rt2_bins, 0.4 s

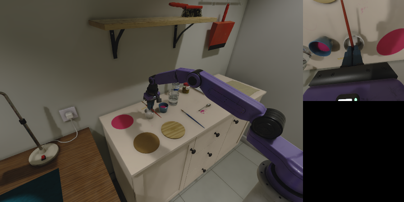R 696 68 86, 17 1 -98, -5 100 0, 7. Camera 54 490 646, 69 -47 -55, -56 -83 0

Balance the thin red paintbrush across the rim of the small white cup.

0 129 129 117 128 128 128 242
